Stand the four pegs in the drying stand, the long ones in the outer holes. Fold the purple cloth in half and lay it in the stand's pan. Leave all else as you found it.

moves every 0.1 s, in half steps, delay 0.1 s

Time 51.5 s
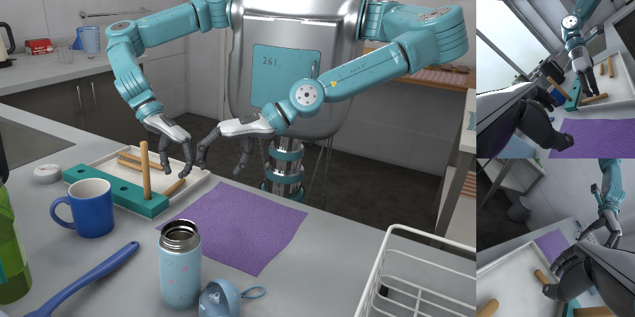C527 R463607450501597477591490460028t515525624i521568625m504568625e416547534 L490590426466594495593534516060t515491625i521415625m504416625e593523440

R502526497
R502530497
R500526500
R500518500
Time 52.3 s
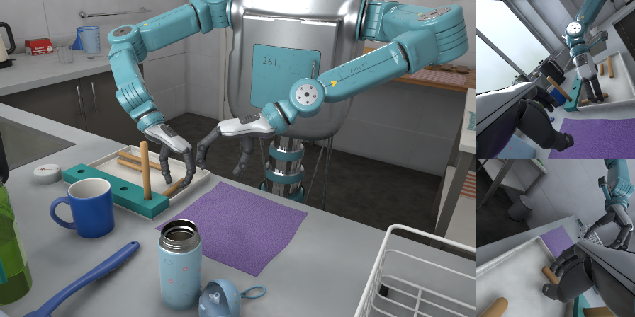C527 R463613450500598479591491459026t515527624i521568625m504568625e418549532 L490590427466594495593534516060t515491625i521415625m504416625e593523440

R490500501527500503500t500500501i500498500m500497500
R494502498525502502500t500503501i500496500m500495500
R499504497516502501500i500496500
Rt500505500i500496500m500495500
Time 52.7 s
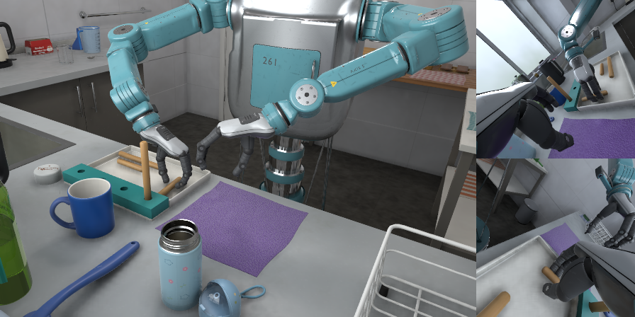C527 R461614450499600494591498458024t515527624i521566625m504566625e420548527 L490590426466594495593534516060t515491625i521415625m504416625e593523440

Rt500506499i500496500m500495500
Rt500507499i500496500m500495500
Ri500496500m500495500
Rt500507499i500495500m500495500
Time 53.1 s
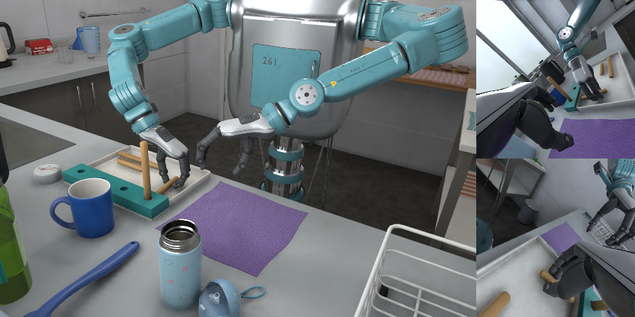C527 R461614451498600497591500458016t515529625i521561625m504559625e421548525 L490590427466594495593534516060t515491625i521415625m504416625e593523440

R503502499t500507499i500495500m500495500
R502494501499506494500t500502500i500495500m500500499
R501484503499512487500t500503499i500498500m500498499
R495470504499522476500t501508498i500497498m500497498
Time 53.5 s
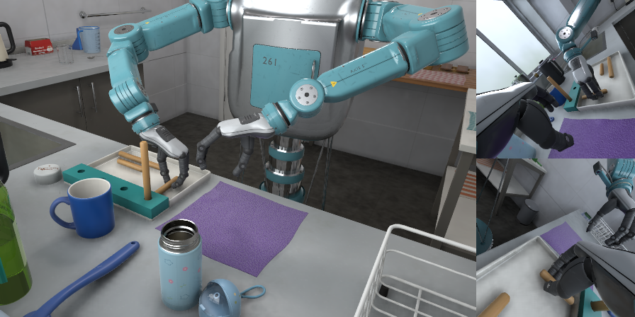C527 R461613451501600497589498455012t515530625i521557626m504557626e420548527 L490590426466594495593534516060t515491625i521415625m504416625e593523440

R492460505497532467500t501513496i500494497m501495498
R486454503496542457500t502516496i499492497m501494498
R483452501496548450500
R475456498497550448500i499492497
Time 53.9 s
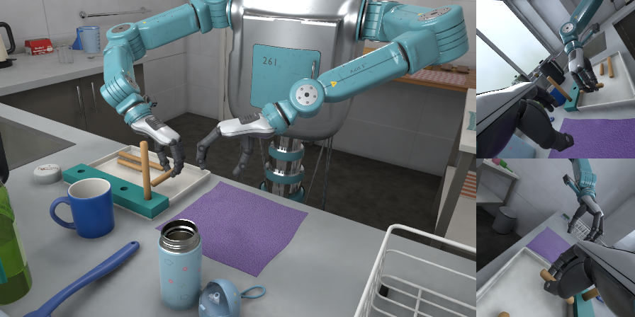C527 R460604451525596491572475435010t515532625i521557625m504556626e415549539 L490590426466594495593534516060t515491625i521415625m504416625e593523440

R471460493496550450500
R467466488495550449500
R464472486496550447500
R460478484496550447500
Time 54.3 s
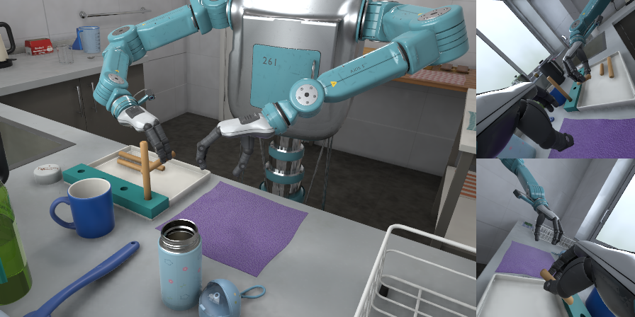C527 R456596449550583477536455418010t515532625i521557625m504556626e414552548 L490590426466594495593534516060t515491625i521415625m504416625e593523440

R461482482496550450500
R461488480496550450500
R461492480496550450500
R464496479495550449500
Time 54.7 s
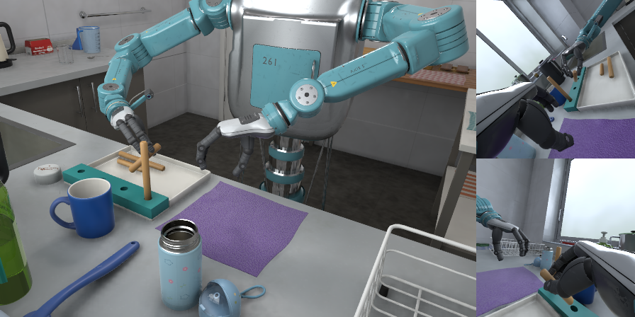C527 R448591445564560453486449415010t515532625i521557625m504556626e416561557 L490590426466594495593534516060t515491625i521415625m504416625e593523440

R465498480495550449500
R470502481497550448500
R475504484497550448500
R481506485496550450500t500514495
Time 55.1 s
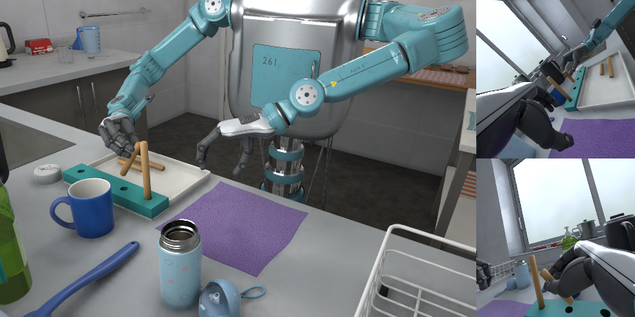C527 R439589439559532426435464433010t515532625i521557625m504556626e431580562 L490590426466594495593534516060t515491625i521415625m504416625e593523440

R486508489495550452500
R492508490496546455500
R495508492496540462500e607556481
R499502494497528472500e578534481
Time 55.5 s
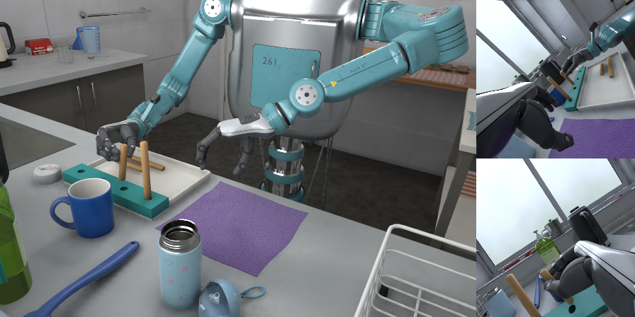C527 R435591437538513408408490461010t515532624i521557625m504556626e453594560 L490590426466594495593534516060t515491625i521415625m504416625e593523440

R501498498497518482500
R501496498498510492500
R501500498
R501502498
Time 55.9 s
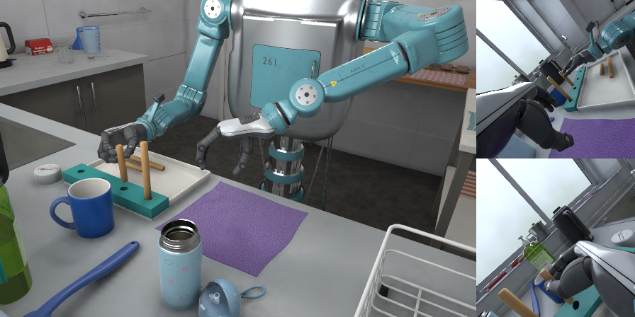C527 R434590436528507404404500472010t515532624i521557625m504556626e461597558 L490590426466594495593534516060t515491625i521415625m504416625e593523440

R501502498
hold
hold
R500504500499500502500
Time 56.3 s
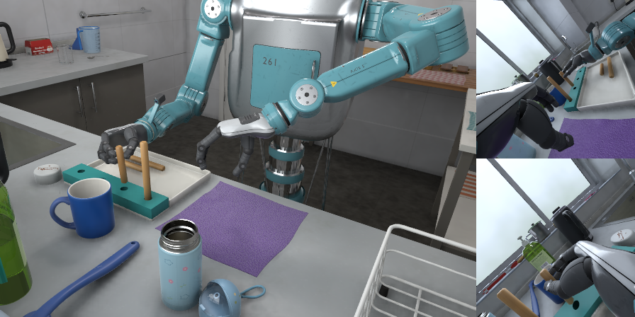C527 R434591436528507404404500472010t515532624i521557625m504556626e461597558 L490590426466594495593534516060t515491625i521415625m504416625e593523440

R502510501498500503500
R503516499497500505500
R503520499497500505500
R500522500
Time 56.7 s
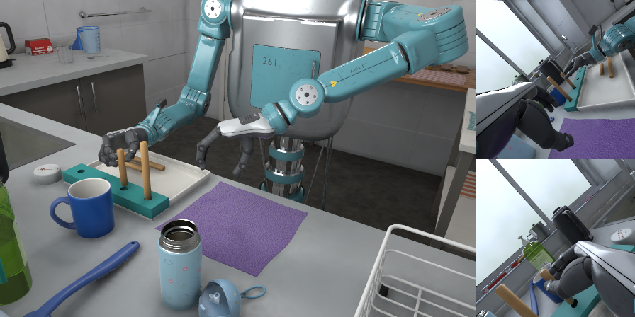C527 R435594436527506404404496472010t515532624i521557625m504556626e465598558 L490590426466594495593534516060t515491625i521415625m504416625e593523440

R500526500
R500528500
R500530500
R500526500
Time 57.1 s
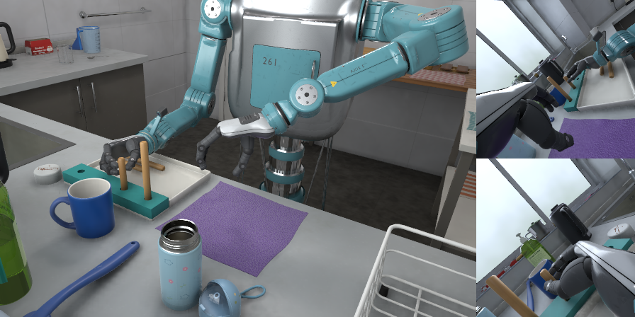C527 R435600436527506404404496472010t515532624i521557625m504556626e468599557 L490590426466594495593534516060t515491625i521415625m504416625e593523440

R500518500
R500510500
R500506500500500500500
hold
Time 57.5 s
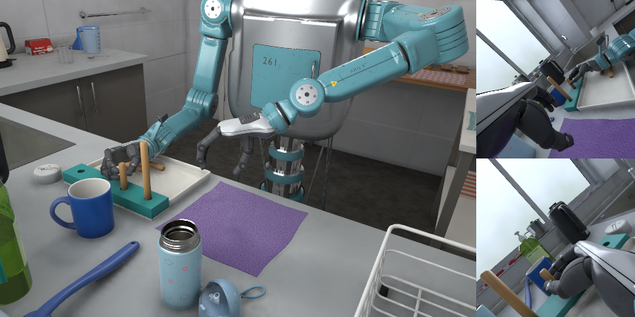C527 R435601436527506404404496472010t516532624i521557625m505556626e470599556 L490590427466594495593534516060t515491625i521415625m504416625e593523440

hold
Rt500511497i500494498m500495498
R500504500t500504499i500498499m500498499
Rt500499500i500501500m500501500
R500502500t500499500i500501500
Rt499498500i500502500m500502500
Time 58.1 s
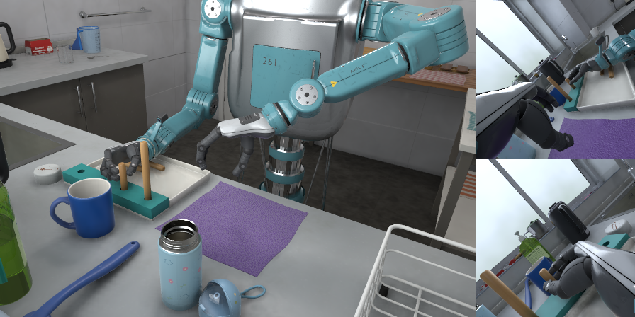C527 R435602436527506404404496472013t516530625i521558625m504557626e470599556 L490590426466594495593534516060t515491625i521415625m504416625e593523440

Rt500498500i500502500m500503500
Rt500495500i500507500m500507500
R499498502t500490500i500512500m500513500
R498498506i500512500m500513499
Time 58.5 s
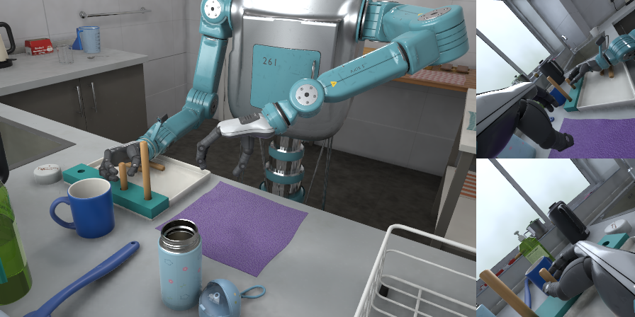C527 R435602436527506404404496472025t516525625i521565625m504565626e470599556 L490590426466594495593534516060t515491625i521415625m504416625e593523440

R497498512502500501500t499495499
R494494520507496507500t499499500i500504500
R491488530516492512500
R489484540526488522500
